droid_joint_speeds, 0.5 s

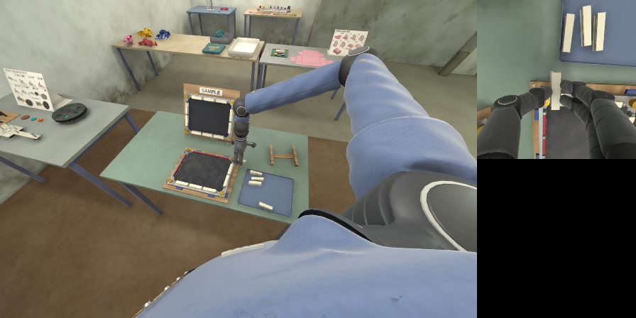R joints 87 46 -115 108 -64 -8 8, 666 -274 90, -2 3 -100, -79 61 3, 12, tips 0 -19 176, 15 15 178, -15 16 177. Torso joints 915. Base. Camera 126 -37 873, 56 -23 -80, -39 -92 0

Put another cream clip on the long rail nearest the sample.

[-0.04, -0.36, 0.07, -0.41, -0.01, 0.13, 0.03, 1.00, 0.000, 0.000, 0.000, 0.000, 0.000, 0.000, 0.000, 0.000, 0.000, -0.002, 0.000, 0.000, 0.000]
